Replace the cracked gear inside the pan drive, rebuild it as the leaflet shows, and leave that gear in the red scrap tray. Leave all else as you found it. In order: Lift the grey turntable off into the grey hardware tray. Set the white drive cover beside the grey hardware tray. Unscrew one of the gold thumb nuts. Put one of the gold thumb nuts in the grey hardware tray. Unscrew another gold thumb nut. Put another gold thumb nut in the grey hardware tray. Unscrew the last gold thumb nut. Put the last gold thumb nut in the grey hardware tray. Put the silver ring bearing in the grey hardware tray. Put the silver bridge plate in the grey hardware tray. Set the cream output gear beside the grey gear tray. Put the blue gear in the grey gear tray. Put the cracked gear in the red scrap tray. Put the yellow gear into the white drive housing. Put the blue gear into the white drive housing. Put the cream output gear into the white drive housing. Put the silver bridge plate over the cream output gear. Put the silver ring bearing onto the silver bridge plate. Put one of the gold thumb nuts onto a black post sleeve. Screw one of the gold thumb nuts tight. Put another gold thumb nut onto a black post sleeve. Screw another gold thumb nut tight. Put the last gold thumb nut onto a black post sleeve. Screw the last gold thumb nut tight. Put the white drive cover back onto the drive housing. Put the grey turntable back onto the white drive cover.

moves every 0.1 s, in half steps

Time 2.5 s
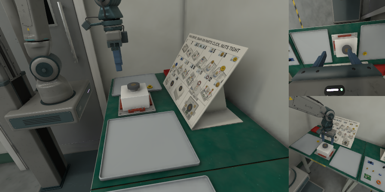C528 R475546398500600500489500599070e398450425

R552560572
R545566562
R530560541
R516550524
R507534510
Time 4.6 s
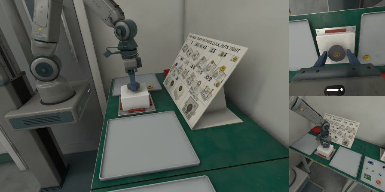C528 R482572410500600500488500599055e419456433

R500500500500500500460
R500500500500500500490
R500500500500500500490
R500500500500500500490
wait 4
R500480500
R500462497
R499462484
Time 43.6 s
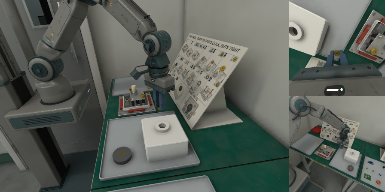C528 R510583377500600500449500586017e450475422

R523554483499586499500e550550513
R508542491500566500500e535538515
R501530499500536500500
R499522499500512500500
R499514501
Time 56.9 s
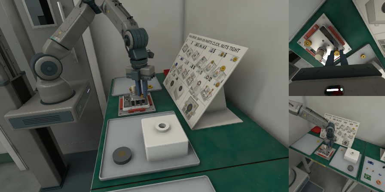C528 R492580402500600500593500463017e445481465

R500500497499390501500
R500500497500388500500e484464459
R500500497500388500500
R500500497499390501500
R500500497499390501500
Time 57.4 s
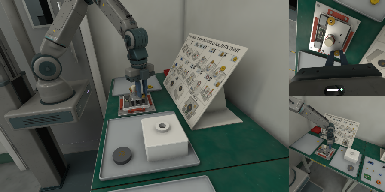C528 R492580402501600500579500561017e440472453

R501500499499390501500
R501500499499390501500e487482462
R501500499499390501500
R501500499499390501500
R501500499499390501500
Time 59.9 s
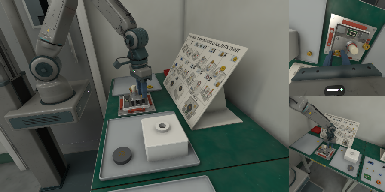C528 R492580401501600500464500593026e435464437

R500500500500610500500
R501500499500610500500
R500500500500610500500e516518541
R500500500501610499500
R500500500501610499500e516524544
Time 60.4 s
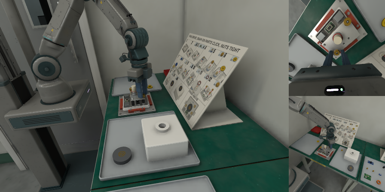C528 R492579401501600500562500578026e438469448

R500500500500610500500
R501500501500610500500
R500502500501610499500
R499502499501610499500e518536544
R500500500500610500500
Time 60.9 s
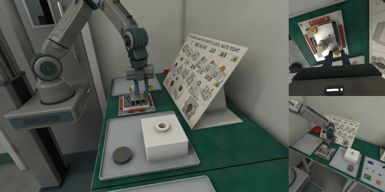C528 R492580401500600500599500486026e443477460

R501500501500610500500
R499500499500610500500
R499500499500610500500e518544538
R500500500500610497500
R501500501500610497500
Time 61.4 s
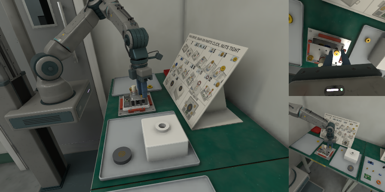C528 R492580401500600500538499408026e448488470

R500500500500594500500e517540525
R500502500500550500500
R500502500500514500500
hold
R500500500500500500474
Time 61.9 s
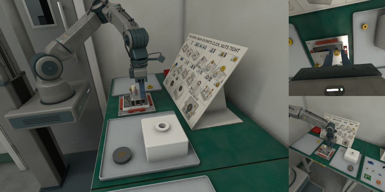C528 R492580401500600500506500400024e450493473

R500500500
hold
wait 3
R499500499500454500500
R499500499500408500500e487464476
R499500499499390501500
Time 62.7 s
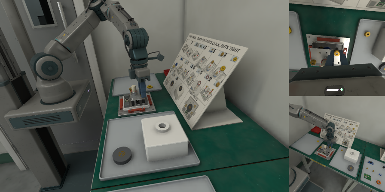C528 R492580402500600500539500408018e448489471

R499500499499390501500
R500500497499390501500e483460463
R500500497500390503500
R500500497500388503500e484464462
R500500497500388500500
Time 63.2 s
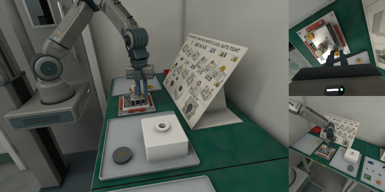C528 R492580402500600500599500487018e443478461

R500500497500390500500
R500500497499390501500e484470459
R500500497499390501500
R501500496499390501500
R503500497499390501500e487478459
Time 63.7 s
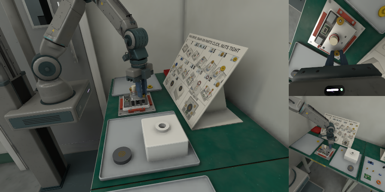C528 R492580402500600500561500579017e439469449

R503500497499390501500
R503500497500390500500e489484463
R501500499500390500500
R501500499500390500500
R501500499500388500500
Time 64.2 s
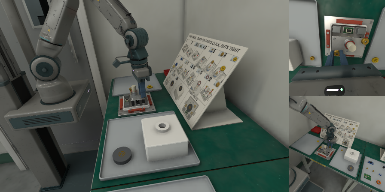C528 R492579402500600500463500593017e435465438

R501500499499388501500
R501500499499390501500e493492473
R501500499500390500500
R500500500500390500500
R500500500500390500500
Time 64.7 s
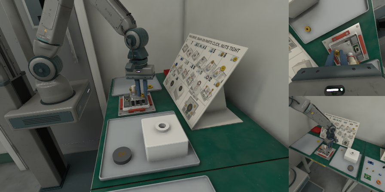C528 R492579401500600500401500514017e433462429

R500500500500398500510e493496479
R500500500500436500508
hold
R500500500500496500500
R500500500500508500500
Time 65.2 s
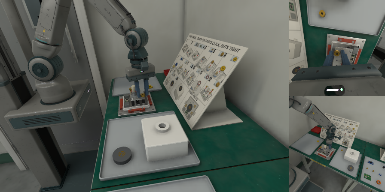C528 R492579401500600500406500465025e432462426

R500500500500546500500
R500500500500588500500
R500500500500608500500
R500500500500612500500
R500500500500610500500e510508535
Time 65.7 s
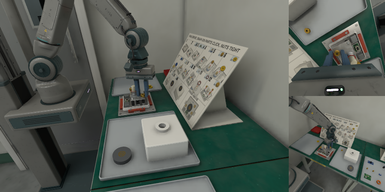C528 R492579401500600500408500540025e433463431

R500500500501610499500
R500500500501610499500
R499500499500610500500e511512537
R500500500500610500500
R501500501500610500500
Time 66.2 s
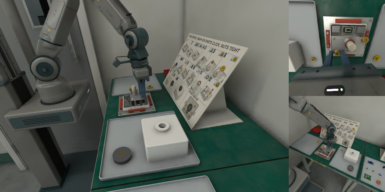C528 R492579402500600500488500599025e436466441

R500500500500610500500e514518542
R500500500501610499500
R500500500501610499500
R499500499500610500500e517528545
R501500501500610500500
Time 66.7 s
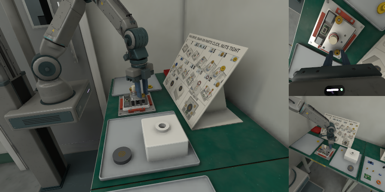C528 R492579401500600500579500561025e440471452

R501502501500610500500
R499500499501612499500e518534544
R500500500501610499500
R501500501500610500500
R501500499500610500500e518542541
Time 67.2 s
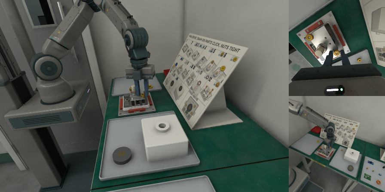C528 R492579401500600500592500462025e445481463

R500500500500610500500
R499502501500610500500
R499502499499610499500e517544534
R499500499499604499500
R500500500501564499500
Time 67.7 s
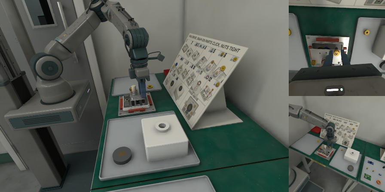C528 R492579401500600499516499401025e449492473

R500500500501522499500
hold
R500500500500500500474
hold
hold
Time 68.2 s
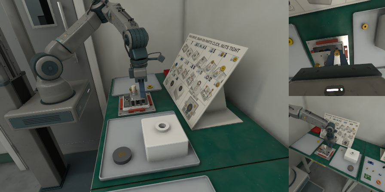C528 R492579402500600500506500400017e450493473

hold
R500500500499492501500
R500500500499454501500e496488493
R499500499500414500500
R500500497500396500500
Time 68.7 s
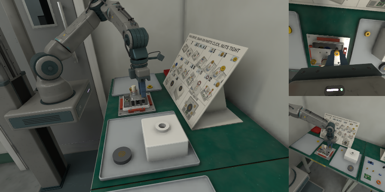C528 R492579402500600500538500408016e448489471

R500500497499394501500e484462470
R500500497499394501500
R500500497499394501500
R500500497500392500500e483464463
R500500497500392500500
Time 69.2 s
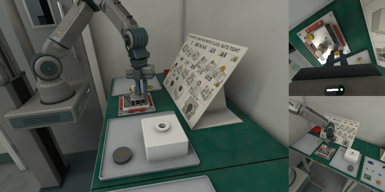C528 R492579402500600500599500483016e444478462

R500500497499394501500
R500500497499394501500
R500500497499394501500e486474460
R500500497499392501500
R501500499499392501500
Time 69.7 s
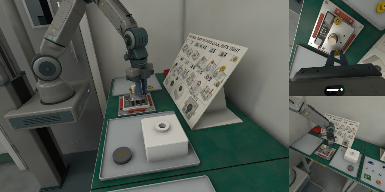C528 R492579402501600500567500574016e439470450

R501500499499394501500e489480463
R501500499499394501500
R501500499499392501500
R501498499500392500500e489488466
R501498499500394500500
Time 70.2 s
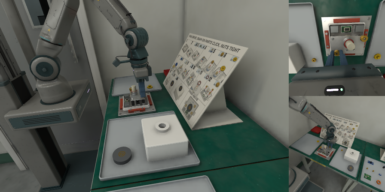C528 R492579402500600501472499596016e435465440

R501498499499394501500
R501498499499394501500
R500498500500394500500
R500498500500392500500
R500498500500392500500e491494477
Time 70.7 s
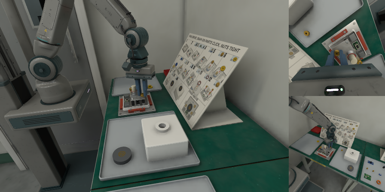C528 R492579401500600500404500528016e433462430

R500498500500394500500
R500500500500394500500
R499500499500400500500
R500500500500438500500
R500500500500478500500
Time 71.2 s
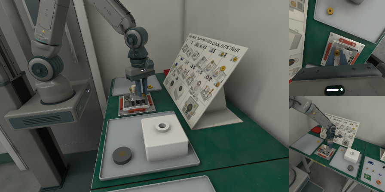C528 R492579401500600500417500445016e431461424

hold
hold
R500484500
R500470497500506500500
R501468490500526500500
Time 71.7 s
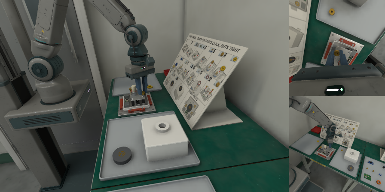C528 R492575401500600500417500445016e429460424

R508478477500552500500
R518486459500578500500e520510508
R524492439500596500500
R527502431500602500500
R528512426500604500500
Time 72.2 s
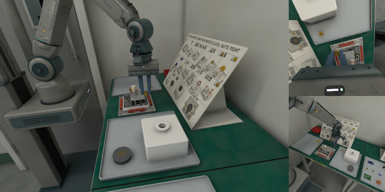C528 R497572389500600500401500515016e435463425

R527528433500604500500
R524540442499604499500e561546501
R517552455499604499500e559548508
R513558470499600499500e555548510
R507554482499586499500e544540510
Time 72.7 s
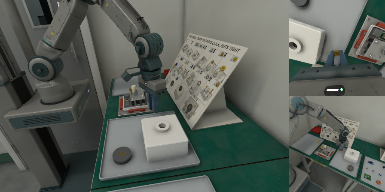C528 R503584375500600500457500590016e450476425

R503544492500566500500e533532510
R499534499501536499500e520522506
R500526500e511514500
R500516500500502500500e506506497
R500508500
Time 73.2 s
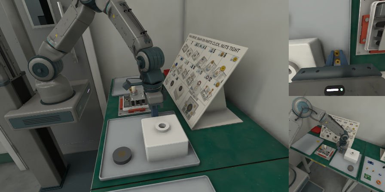C528 R503592374500600500488500599016e456481426

hold
hold
R499502501500500500514
hold
R500500500
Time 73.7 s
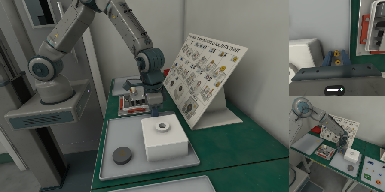C528 R503593374500600500488500599030e456481426

hold
hold
hold
R500488500
R499472501500504500500
R497454506500528500500
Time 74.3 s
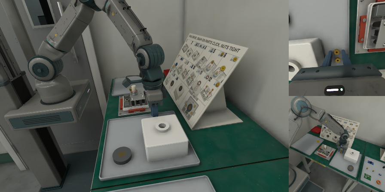C528 R503589374500600500491500600030e455480427

R494440511500556500500
R489434523500582500500e476480550
R480434534500600500500e472482562
R477442545500610500500e469482568
R473450552501612499500e468484569
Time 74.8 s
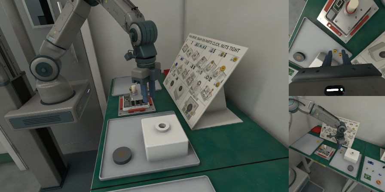C528 R499572383500600500570500571030e448475440

R469456557501610499500e466488574
R468464561500610500500e465496578
R466472562500610500500e466504579
R466478565500610500500e468512583
R463482568500612500500e470520586
